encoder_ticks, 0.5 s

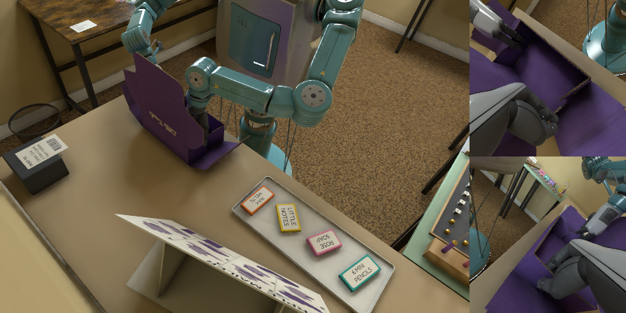R joints 39 42 -47 108 76 -70 -43, 402 -132 47, 0 0 -100, 5 100 0, 0, tips 15 39 124, 22 50 125, 4 51 124. L joints 71 24 -77 98 58 -89 -21, 463 105 80, 16 56 -81, -7 83 56, 0, tips 15 -38 122, 23 -49 125, 3 -46 120. Torso joints 313. Base. Camera 924 574 790, -52 -39 -76, -66 74 8
2494,2526,1508,3275,2912,1257,1560,0,15,39,124,22,50,125,4,51,124,2851,2316,1167,3160,2709,1041,1804,0,15,-38,122,23,-49,125,3,-46,120,313,0,0,2048

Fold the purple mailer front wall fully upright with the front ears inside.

2488,2523,1502,3261,2906,1262,1548,0,18,66,111,18,31,116,5,44,120,2817,2338,1148,3227,2686,1034,1853,0,16,-59,114,22,-40,119,3,-49,123,312,0,0,2048
